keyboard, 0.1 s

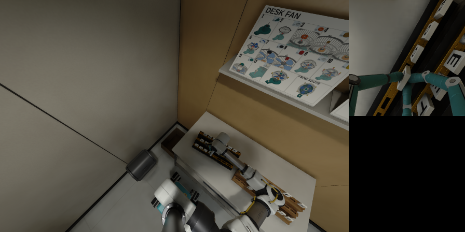R 327 1048 313, -1 100 0, 56 0 83, 3, tips 0 -13 198, 5 3 197, -4 3 197. Base. Camera 1127, 0 83 56, 100 0 0

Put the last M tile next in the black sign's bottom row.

> d1 f2 z32
